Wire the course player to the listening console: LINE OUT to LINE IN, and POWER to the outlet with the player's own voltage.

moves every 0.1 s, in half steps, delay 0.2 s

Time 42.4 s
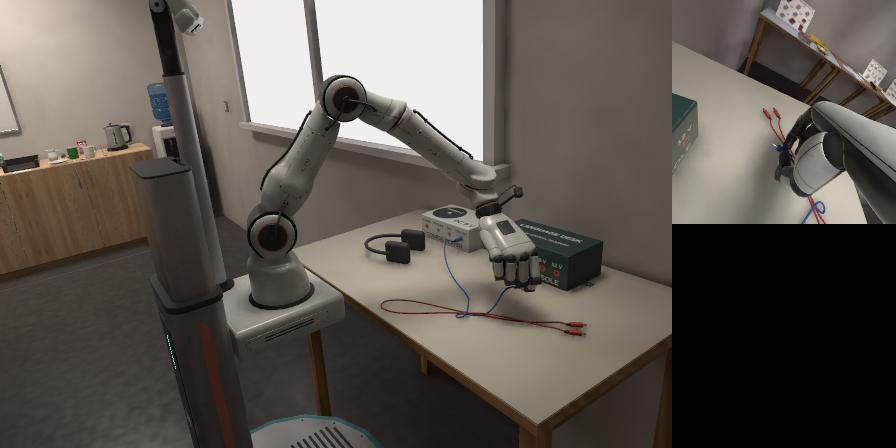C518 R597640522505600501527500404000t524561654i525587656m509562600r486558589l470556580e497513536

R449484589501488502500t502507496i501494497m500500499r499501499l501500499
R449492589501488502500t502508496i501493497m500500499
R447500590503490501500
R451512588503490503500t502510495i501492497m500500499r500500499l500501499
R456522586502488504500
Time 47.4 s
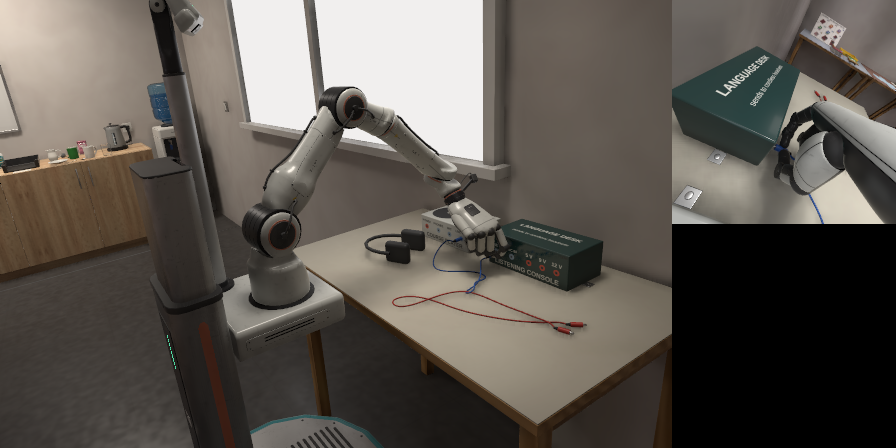C518 R599649581513599507545501411000t526563654i532587656m509564589r486561579l468559572e501524559

hold
hold
R499498503500496500500
R495496498500494500500
R491492499500494500500
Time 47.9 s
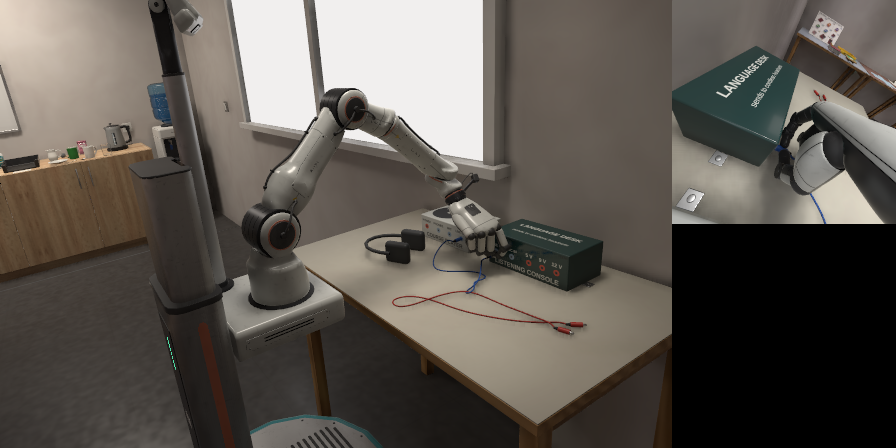C518 R599649581513599507544501410000t526563654i532587656m509564589r486561579l468559572e501524559

R490488502t506523484i498476486
R495490504
R502494504
R506498504498502501500t508524483i504478489
R507498506499504503500
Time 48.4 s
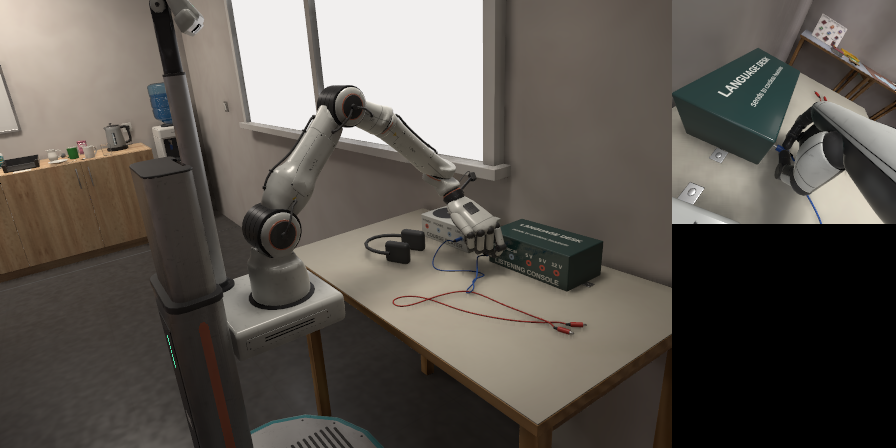C518 R598648582513599508546501411000t525562655i525587656m509564589r486561579l468559572e500523558

hold
R502498499500502500500
hold
R502498499
hold
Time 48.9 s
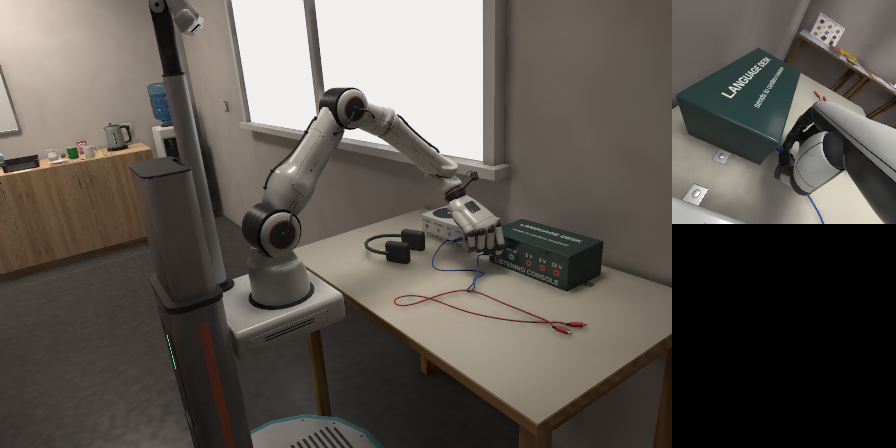C518 R599648582512599506544500410000t525563655i525587656m509564589r486561579l468559572e501524559

R508498503500504500500
R515496509499508503500
R518496512499508503500
R522496515499508503500
R523496518501506502500t505523484i505477487
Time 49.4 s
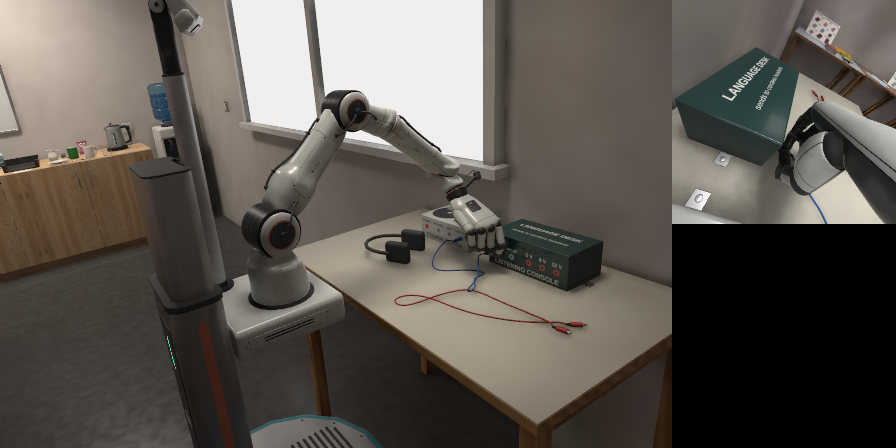C518 R600647583511599505539500408000t524563654i525587656m509564589r486561579l468559572e503527561

R527496521502504499500
hold
R518496516500498500500
hold
hold
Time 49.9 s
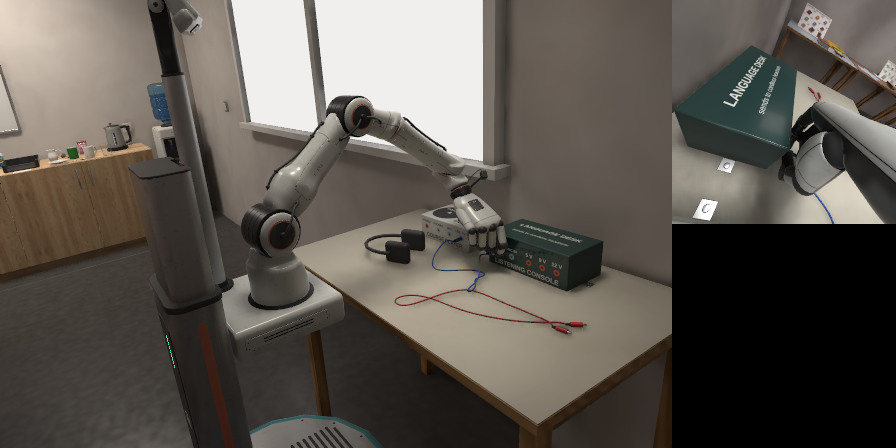C518 R602648584511599504533500406000t519564653i525588656m509564589r486561579l468559572e506530562

R514496513503496492500
R514498513506496489500
R513496516502502495500
R512494517496508506500
R512492517493502514500
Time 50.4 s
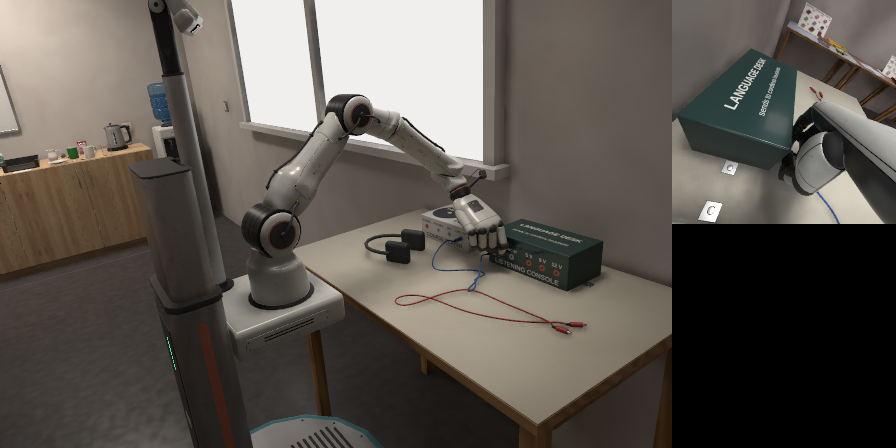C518 R603648585515599506531501405000t519564653i525588657m509564589r486561579l468559572e505529562

R513492514492490517500
R512492512496482506500
R508494509502482495500
R507494512503490492500
R508494514502500495500
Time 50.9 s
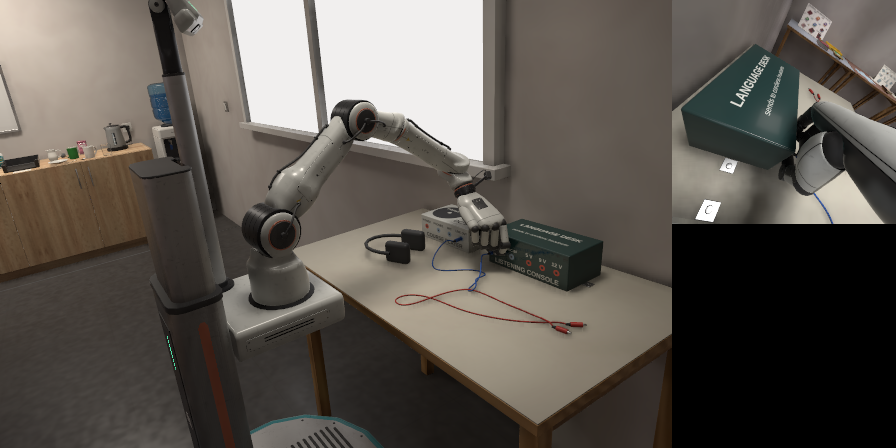C518 R603648584508600503536500407000t519565653i525589657m509564589r486561579l468559572e507531563

R508494514501502497500
hold
hold
R506496508500494500500
R502498504502492499500
R497498499501490497500
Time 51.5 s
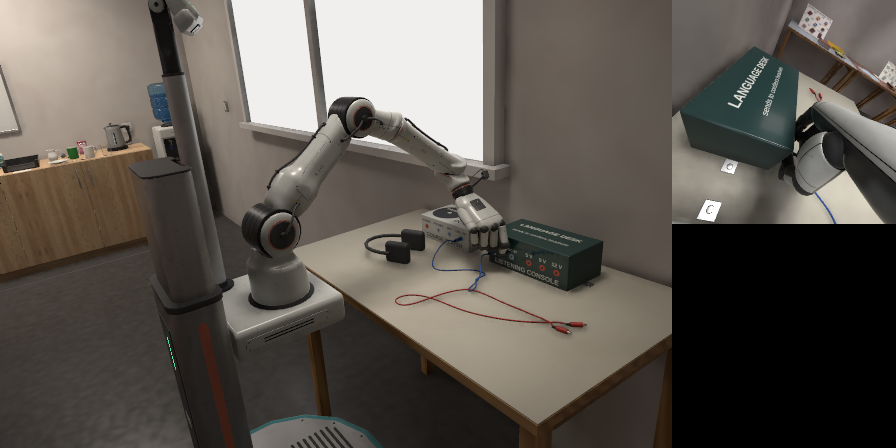C518 R603648584511599504534500406000t520565653i525589657m509564589r486561579l468559572e506530563

R494500496499490498500
hold
hold
R497500499
hold
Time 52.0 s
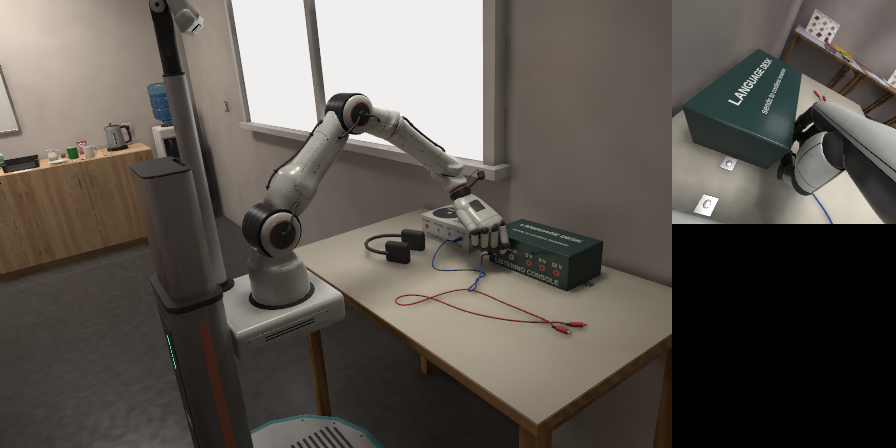C518 R603648584512599506540500408000t522564654i525588656m509564589r486561579l468559572e504528561

Rt505517490i503481491
Rt502506497i501493498
R497500497t500499500i500501500
Rt500499500
Rt500498500i500502500
R497500497t500498500i500502500
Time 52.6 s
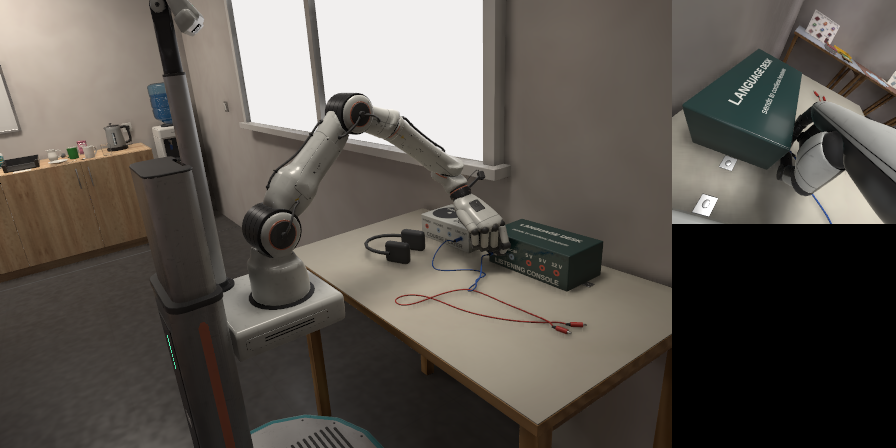C518 R603648584512599505540500408000t522562654i525590657m509564589r486561579l468559572e504528561

Rt500492500i499505500m500499502r500499502l500499502
Rt501481502i498508500m500499508r500500505
R499494498t502484501i499506500m500499508r500499506l501497507
R496478486500502500500t502491500i500501500m500500509r501495506l501499504
R494462470501506502500i500497500m500500508r500496506l502498507
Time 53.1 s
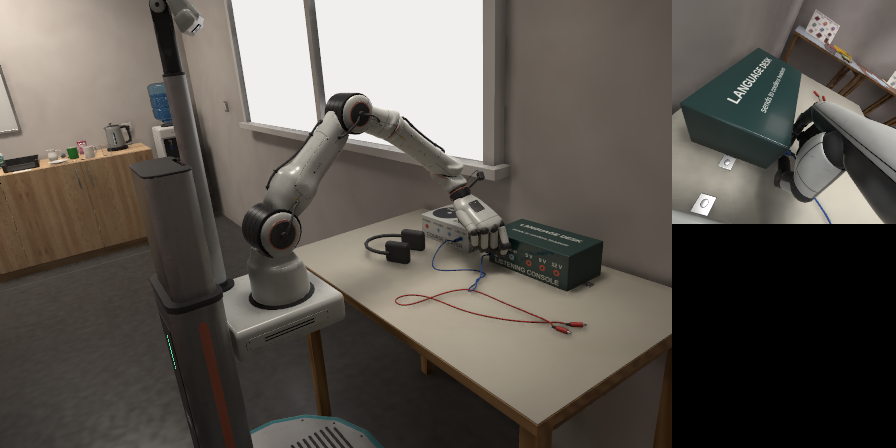C518 R602647583511599505540500408014t523545655i524598657m509562597r486560585l469557577e504528561

R489460439501514502500i500495500r500499507l501499506
R486468412499520503500i500495500m500500503l501499505
R488476401499520503500i500495500r500500503
R491482397499520503500m500500501r500500501
R495490396499520503500i500498500
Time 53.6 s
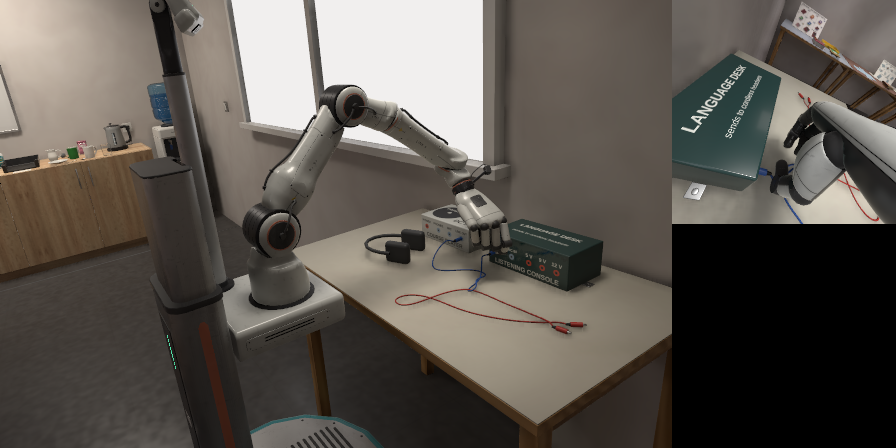C518 R599639564511599504527501404011t524544655i524591657m509562604r486557593l470555584e501521553

R500494393499522503500
R505496394499522503500
R510498396497520503500
R514500396497520503500
R520502398499520503500
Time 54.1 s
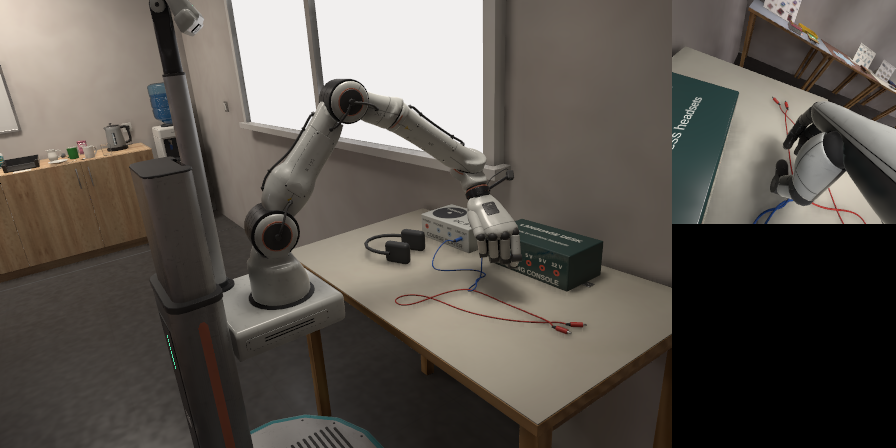C518 R600638535508600502508502400011t524544655i525590657m509562605r486557593l470555584e502518542

R524504398498522501500
R528508399496522502500
R534510403496522502500
R539514407499524503500
R544526414499526503500
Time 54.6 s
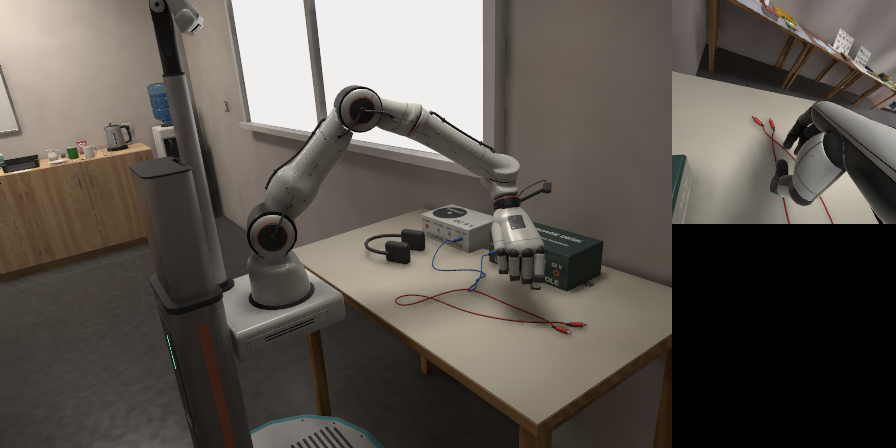C518 R608640508506600500487501401011t524544655i525590657m509562605r486557593l470555584e512525533

R548536423498524501500
R537544445498516501500
R522542471497510499500
R509526490
hold
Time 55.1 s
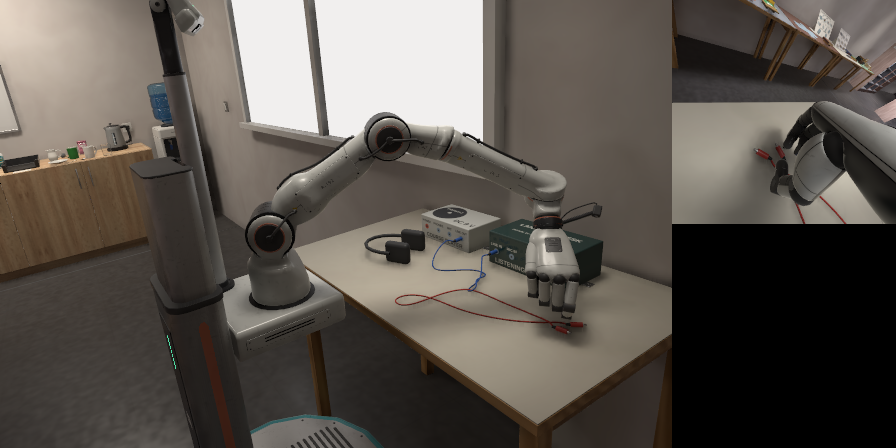C518 R617650493504600499471500404011t524544655i525590657m509562605r486557593l470555584e526541526

hold
hold
hold
hold
R497496503
hold
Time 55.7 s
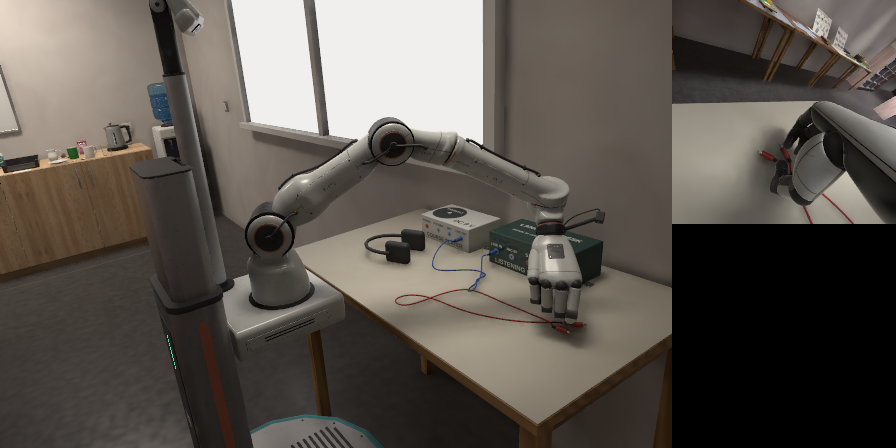C518 R618651493505600498471500404011t524544655i525590657m509562605r486557593l470555584e526542526

hold
R498498501
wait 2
R510500498
R523506497500502500500
R532518493500504500500
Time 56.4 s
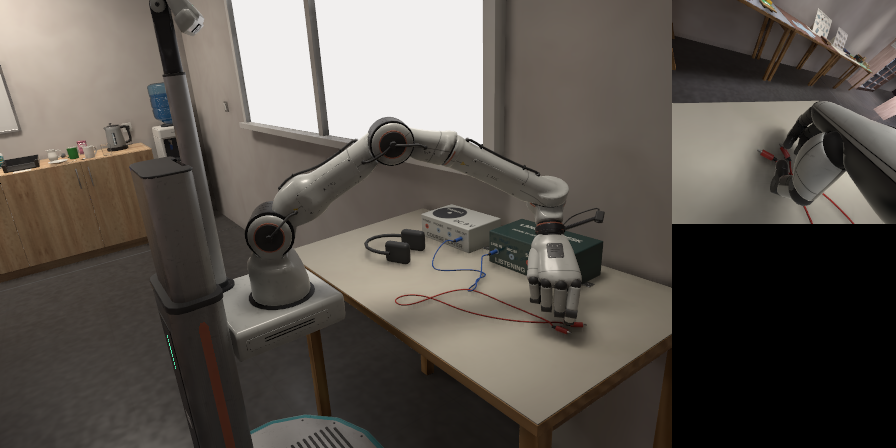C518 R618651493505600498471500404011t524544655i525590657m509562605r486557593l470555584e526543526

R534526492
R522530495500502500500
R506526499
R486514504
R475504507501500497500
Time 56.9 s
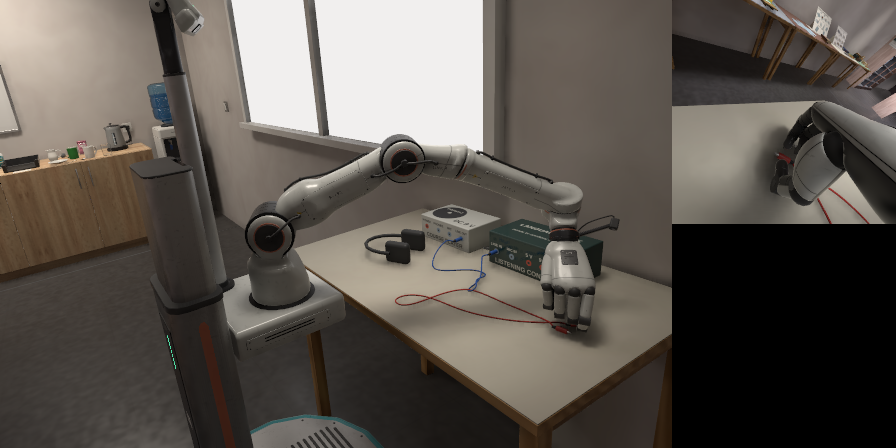C518 R625657492503600498468500405011t524544655i525590657m509562605r486557593l470555584e532555526

R477502508
hold
hold
hold
R496504502t500504500i500496501
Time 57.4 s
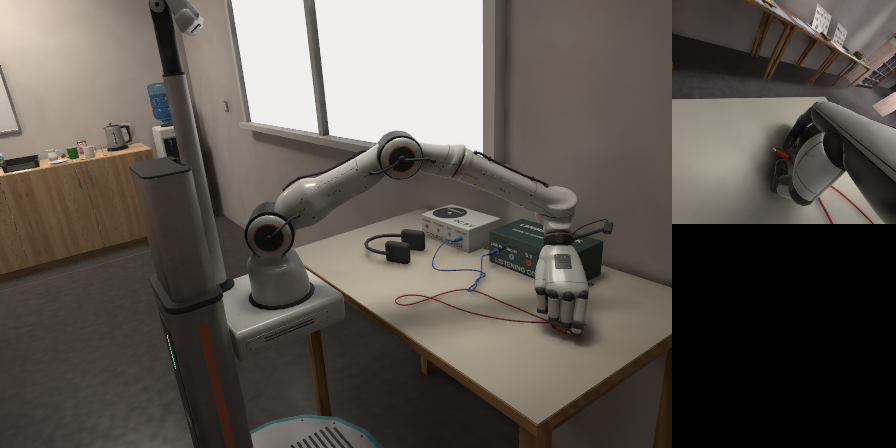C518 R622658493505600498468500405010t524544655i525589656m509562605r486557593l470555584e530550526

hold
Ri500496501
R496504502500500500500t500503500i500496501
Ri500496501
Rt500503500i500496501
Rt500503500i500496501
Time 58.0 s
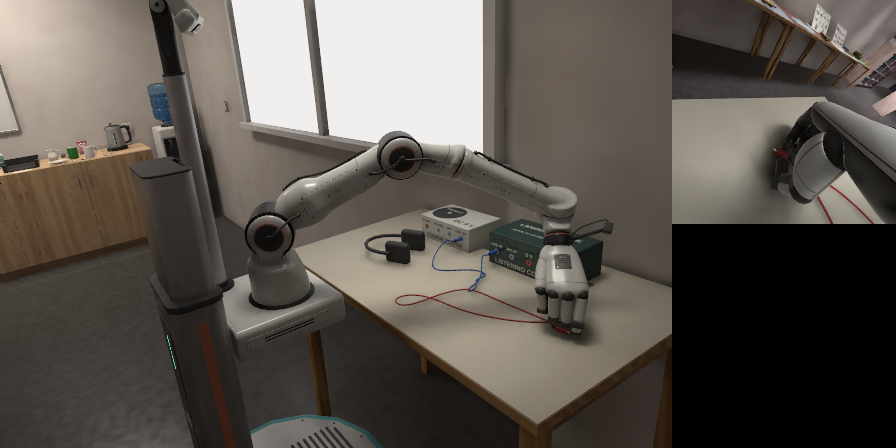C518 R622658493505600498468500405002t524549655i525583656m509562605r486557593l470555584e530550526

Rt500504500i500496501
Rt500499500i500500501
Rt502508496i502492496m500500498r500500498l500500499
Rt503517490i504484490m500499495r500500496l501500496
Rt503524487i504478486r500500496l501501496
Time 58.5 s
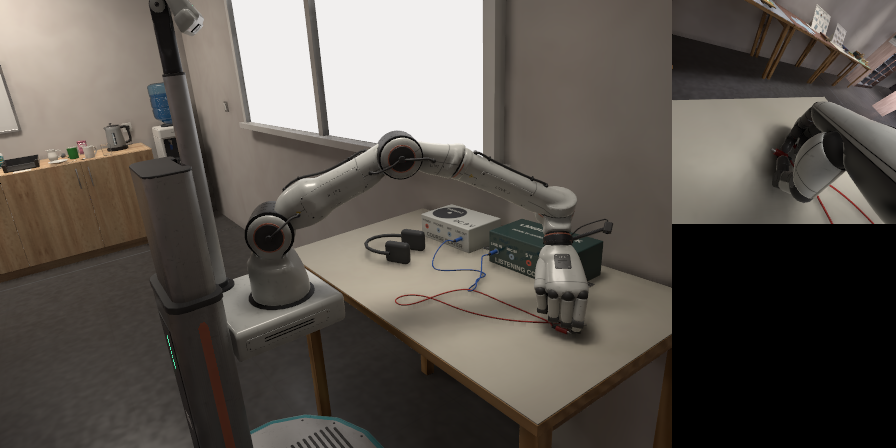C518 R622658493505600498468500405000t524551655i526580657m509562605r486557593l470555584e530550526

Rt503522488m500500495r500500496l501501496
Rt504523488m500500495r500500496l501501496
Ri502479487m500500496r500501496
Rm500500496r500501496l500501497
R496498500m500500496r500501496l500501497
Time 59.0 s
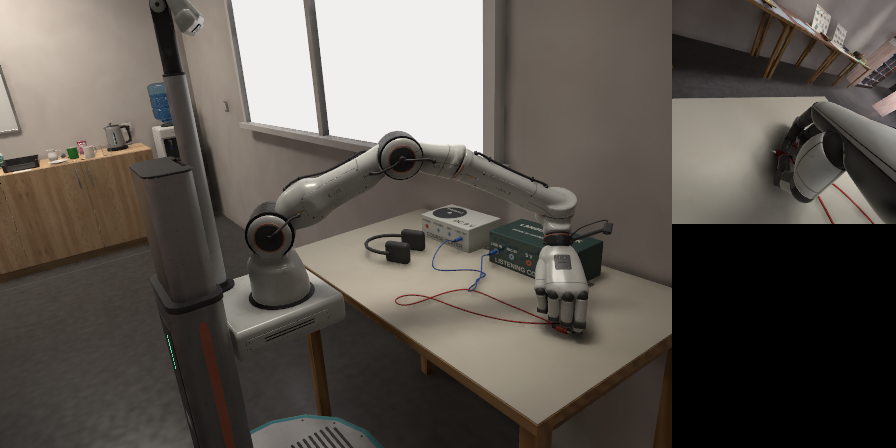C518 R622658493505600498468500405000t523554653i528578655m509561596r486557586l470557577e530551526

R490480507m500500496r499501496l500501497
R480458515500498500500m500501497l500501497
R462438534500492500500m500501497r499502498
R444434552500488500500
R432440566500486500500t506523488m500502499r500502499l500501499
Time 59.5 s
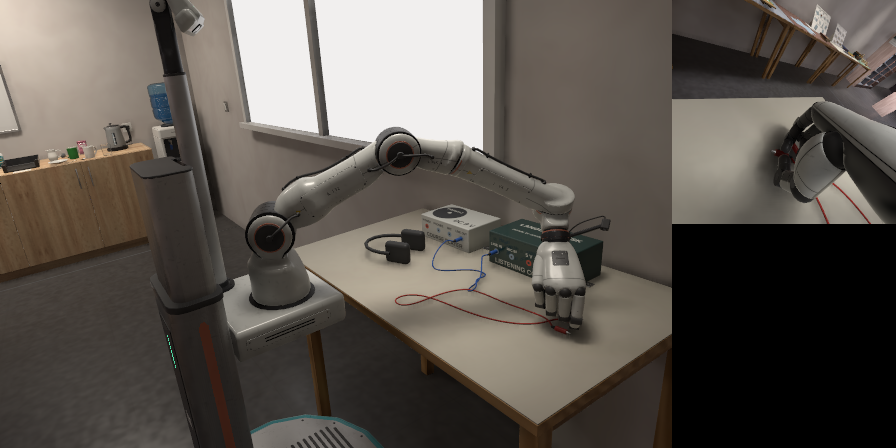C518 R618651496505600499471500404000t523554653i527578655m509562590r486559581l469559573e526542528

R429450572499486503500
R428458576499488503500
R429464578501488502500
R429470583501488502500
R431472582501488502500
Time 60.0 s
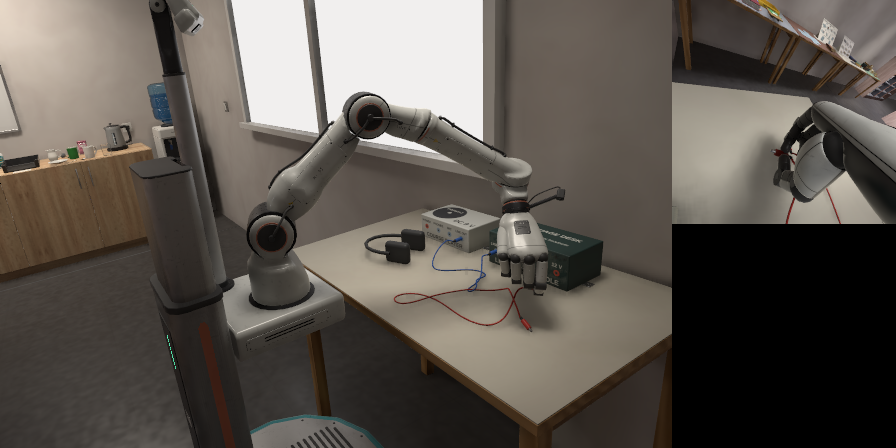C518 R600638516506600499484500401000t523554653i527578656m509564589r486560580l469560572e508522535

R432476586501488502500
R434478585502488504500
R433482587502488504500
R433484587501488502500
R435486591501488502500
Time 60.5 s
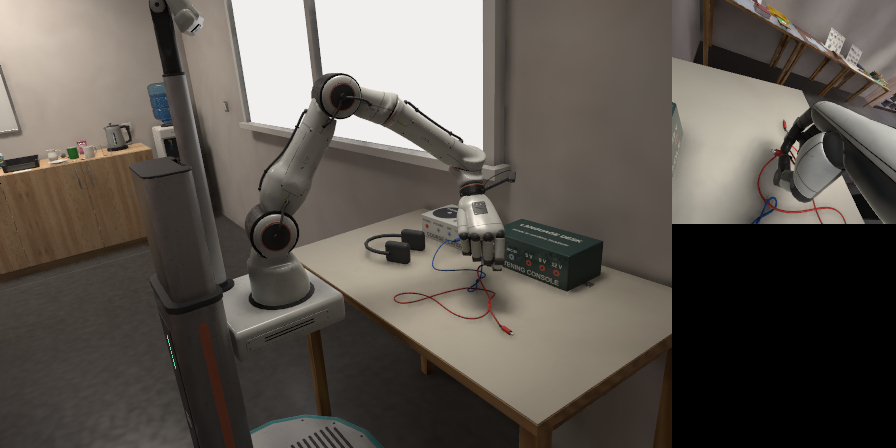C518 R582632539506600499495500400000t523554653i527578656m509564589r486560580l469560572e493512542

R436488590501488502500
R438490590502488504500
R439492591502488504500
R441494595503488501500
R441496595503488501500
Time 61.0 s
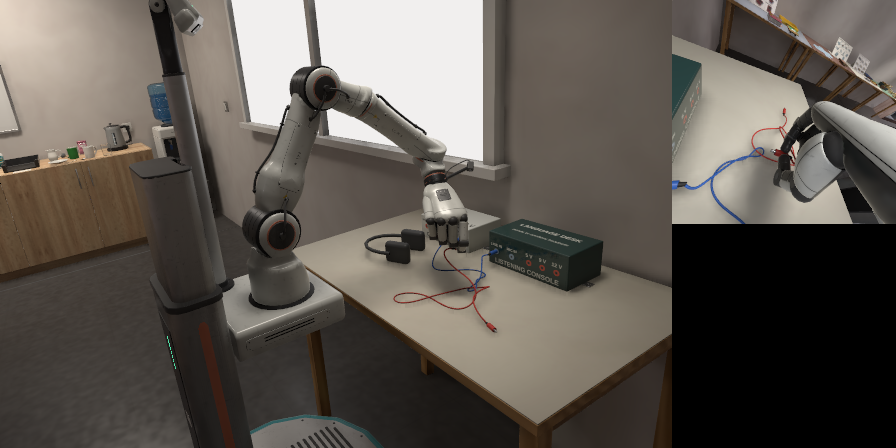C518 R566629563505600499507499400000t523554653i527578656m509564589r486560580l469560572e483509548

R442498592502488504500
R443500596502486504500
R445504595503486501500
R445504595503488501500
R446506597503488503500t507522488r500501499
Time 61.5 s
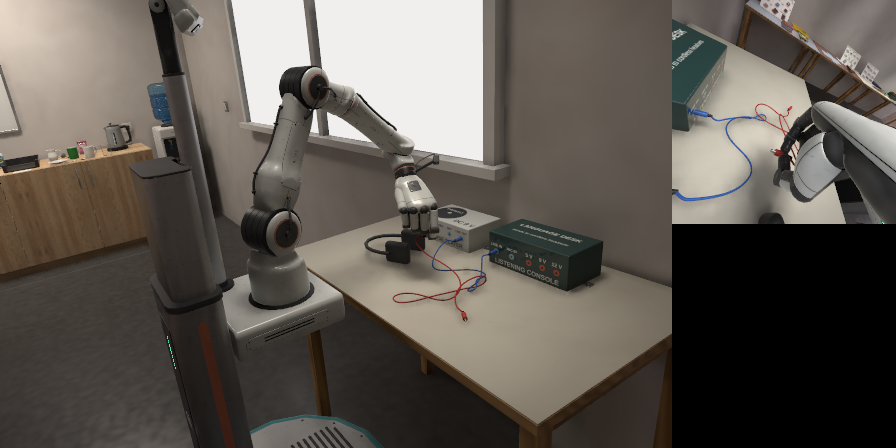C518 R550629589506600500519499402000t524554653i527578656m509564589r486560580l469560572e477510556

R451508599503486503500
R453510598503486501500
R455512598503486501500
R458516601503486501500
R462520599503486501500
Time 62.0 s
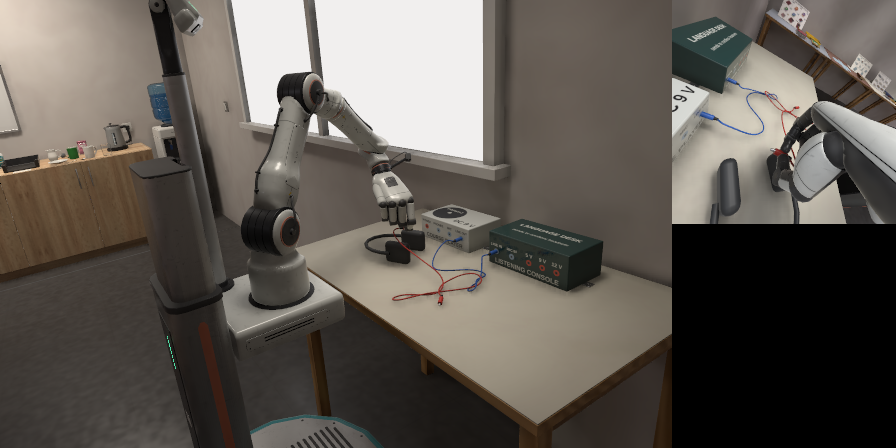C518 R538631613505600500529499404000t525554654i527578656m509564589r486561579l469560572e474515569

R468528603503484501500
R476534597503484501500
R493536579503488501500
R506532554504492500500
R510520528
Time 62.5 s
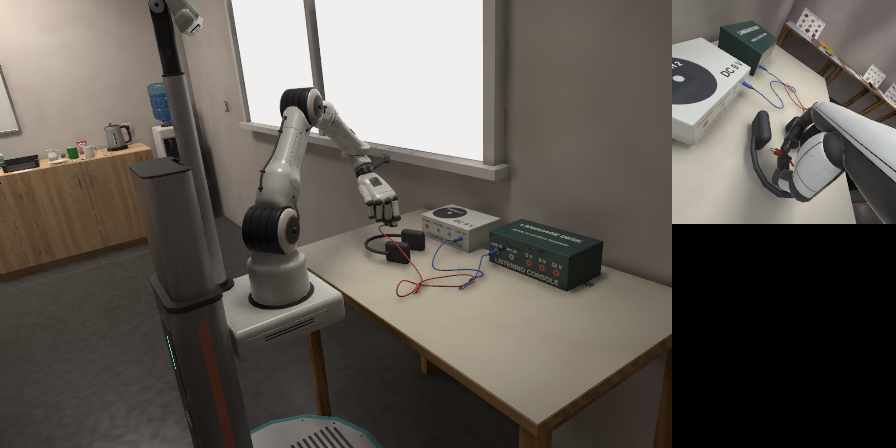C518 R530639640505600500542498409000t526554654i527578656m509564589r486561579l469560572e474527585

hold
R502498499
hold
hold
hold
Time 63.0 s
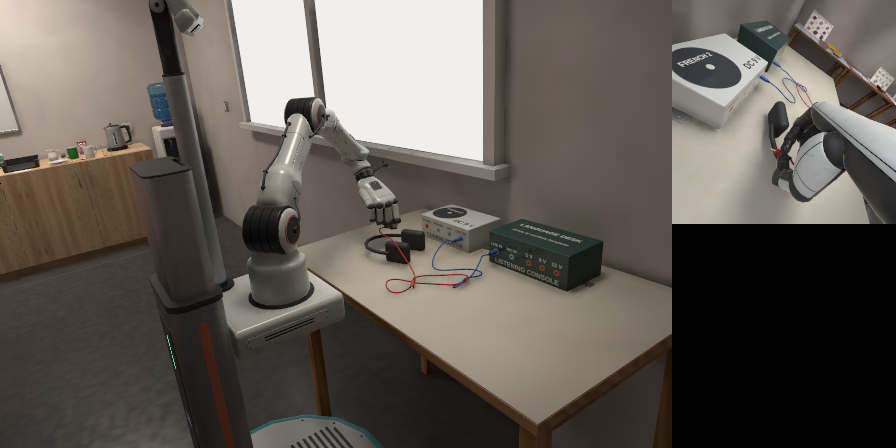C518 R531643645505600502544500410000t526554654i527578656m509564589r486561579l469560572e474530587

R501498497
R502500495
hold
hold
hold
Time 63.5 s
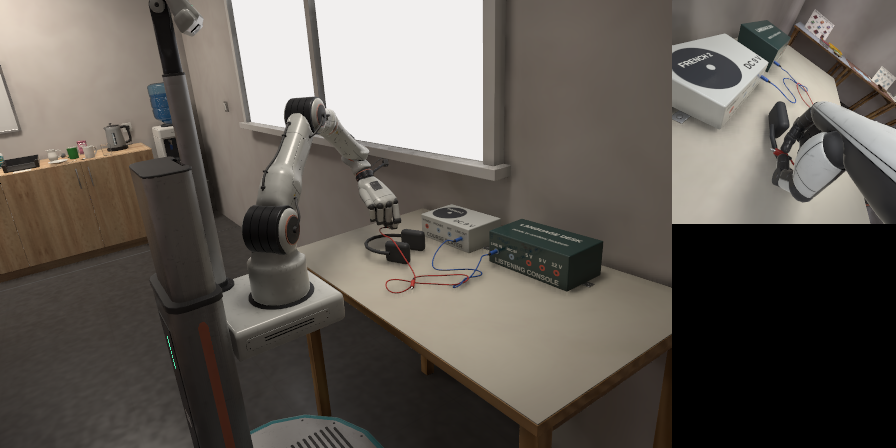C518 R532643645505600502544500410000t526554654i527578656m509564589r486561579l469560572e475530587

R513496501
R532496504500498500500
R551498507
R561500511502496499500
R567500510
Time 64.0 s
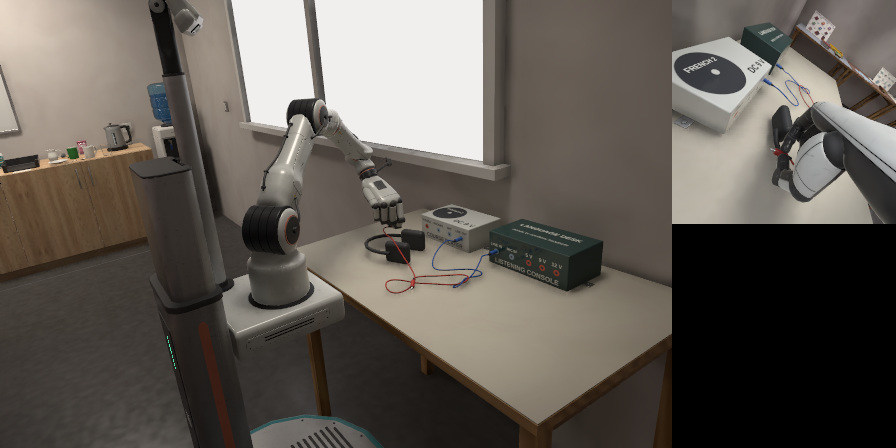C518 R540643647504600502545500410000t526554654i527578656m509564589r486561579l469560572e477532588

R567502508501496497500
R565508505503492497500
R558516499503490497500
R544520490503494497500
R524522485
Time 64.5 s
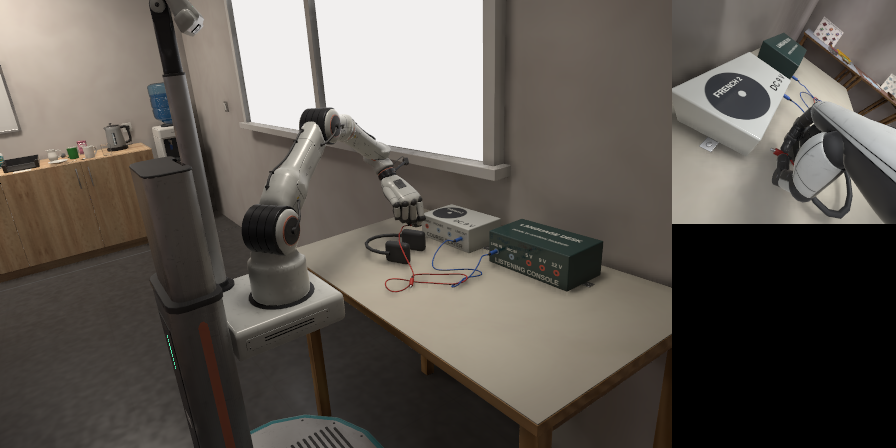C518 R556645648505600503549500413000t526554654i527578656m509564589r486561579l469560572e485539590

R511512489501498497500
R507502495
R508498503502502499500
R509498505500506500500
R506498504
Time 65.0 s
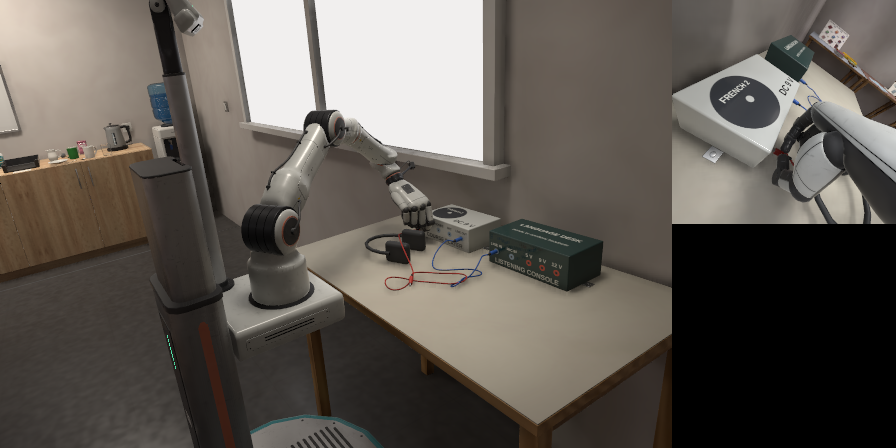C518 R560649647506600504550500413000t526554654i527578656m509564589r486561579l469560572e487540590

hold
hold
hold
R506498504501502502500
R511498506499506503500
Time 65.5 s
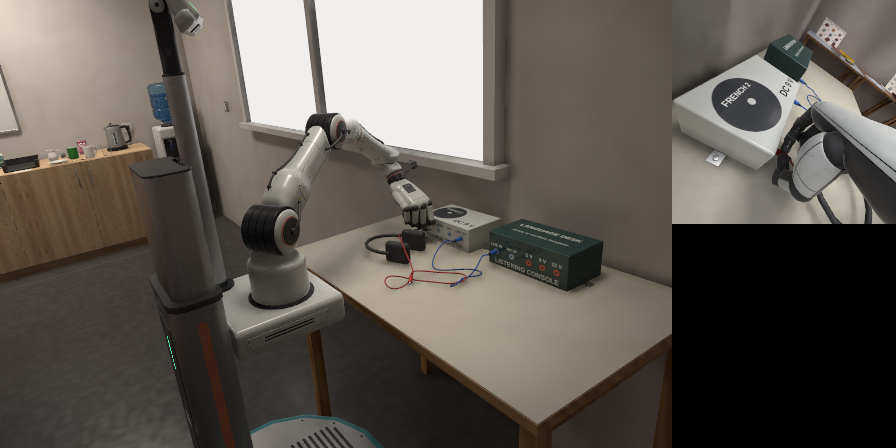C518 R561648648506600503548500412000t526554653i527578656m509564589r486561579l469560572e488542591

R515498509499508503500
R516498513499508503500
R519498514499506503500t503522487i504478486
R518498512499506503500
R515496511
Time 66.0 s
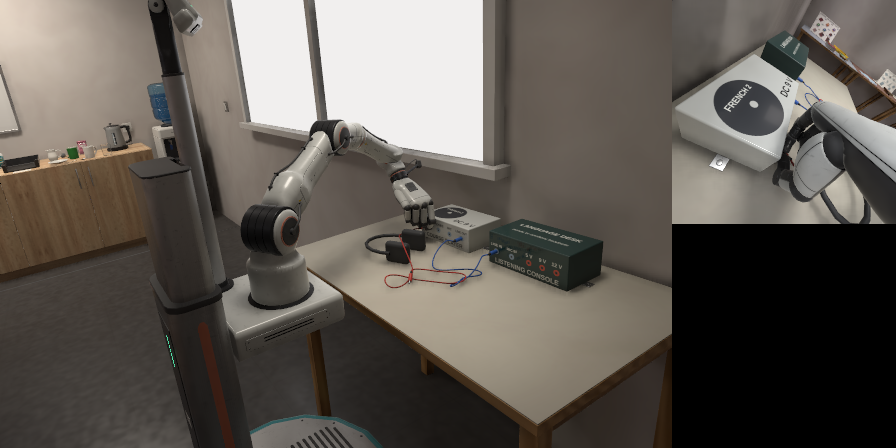C518 R562648649504600501542500409000t524555653i527579656m509564589r486561579l469560572e491549593

hold
hold
hold
hold
R506498504500494500500
R502496499500492500500
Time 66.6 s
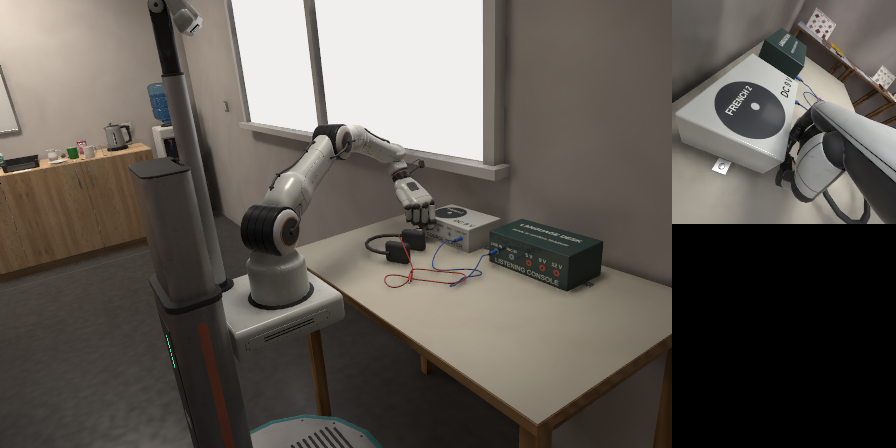C518 R563648649504600502540500408000t521555653i526579656m509564589r486561579l469560572e491551594

R498496496500492500500
R495496493500492500500
R493498494500494500500
hold
hold
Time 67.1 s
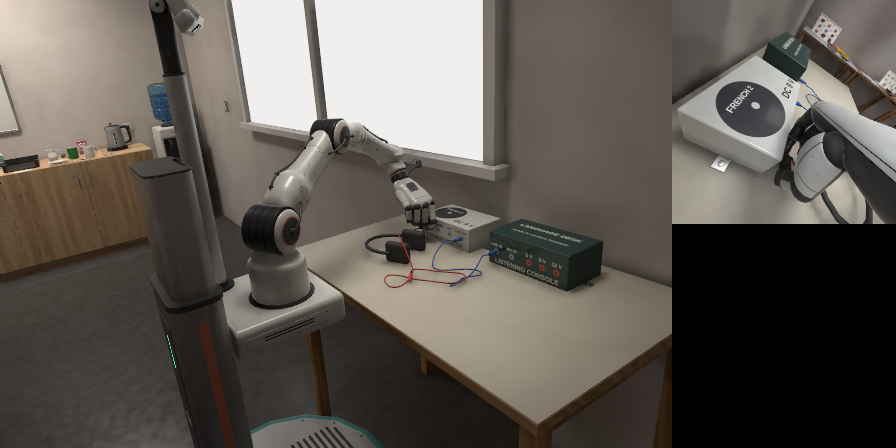C518 R563648649505600503545500411000t523555653i526579656m509564589r486561579l469560572e490546592

Rt503517491i503483490
Rt501506497i501494497
Rt499499500i498500500
Rt499498500i497501500
Rt500498500i499502500
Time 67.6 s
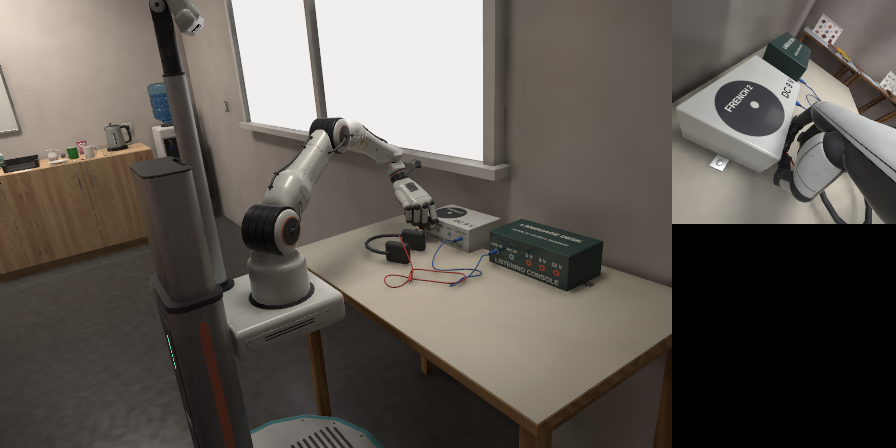C518 R563648649505600502545500411000t523554653i527579656m509564589r486561579l469560572e490546592

R497498497t500498499i500502499
Rt500494500i499506499m500499502r500499502l500499502
R498494496t501492501i499509500m500499508
R496474491500504500500t501494501i499507501m500497511r500497508l501497507
R491452484501508502500i499503501m499498510r500498505l501498504
